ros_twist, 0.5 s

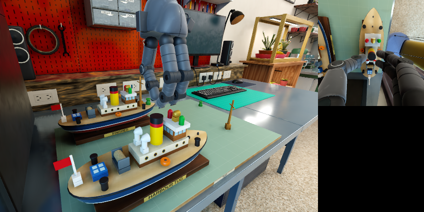R 585 -81 1075, -3 -1 -100, -99 -11 3, 25, tips 0 -24 176, 15 23 178, -15 23 178. Camera 300 76 1174, 82 -44 -36, -47 -88 3

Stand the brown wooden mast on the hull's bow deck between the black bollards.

twist: {linear: {x: 0.065, y: -0.225, z: -0.055}, angular: {x: -0.03, y: 0.02, z: -0.20}}
gripper: {position: 0.008}
thumb: {thumb_x: 0.000, thumb_y: 0.017, thumb_z: -0.007}
index: {index_x: 0.000, index_y: -0.014, index_z: -0.005}
middle: {middle_x: 0.000, middle_y: -0.014, middle_z: -0.005}
